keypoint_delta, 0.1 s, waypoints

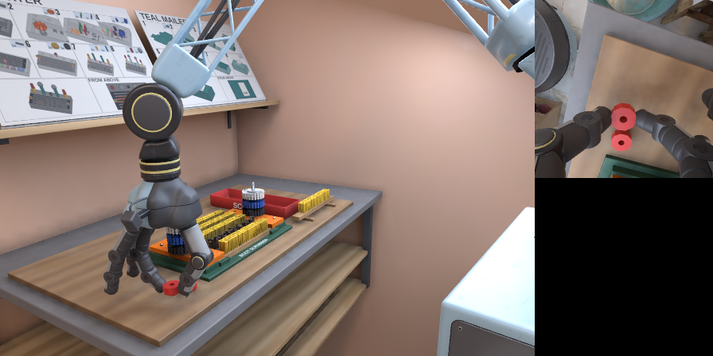R -165 319 607, 1 100 0, -96 1 30, 22, tips 0 -24 176, 30 94 177, 0 21 178, -30 95 176. Camera 376, -1 24 97, 100 2 0

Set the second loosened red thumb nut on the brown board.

R500520500487500505514500496t500511496i500501499m500484494r500500500
